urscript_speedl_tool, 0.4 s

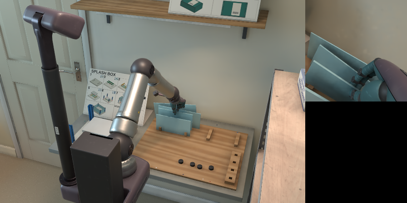R 123 1066 1597, 2 100 6, 35 -6 93, 0, tips 15 41 124, 23 55 125, 7 55 125, -10 41 57, -21 41 52. Base. Camera 1202, 0 53 85, 100 1 0

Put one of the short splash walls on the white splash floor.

speedl(in_tool([0.146, -0.016, -0.071, 0.00, 0.00, -0.04]), a=5)
rq_move(255)
set_thumb([0.000, 0.000, 0.000])
set_index([0.000, 0.000, 0.000])
set_middle([0.000, 0.000, 0.000])
set_ring([-0.001, 0.003, -0.001])
set_little([0.000, 0.000, 0.000])
set_base([0.000, 0.000, 0.000])
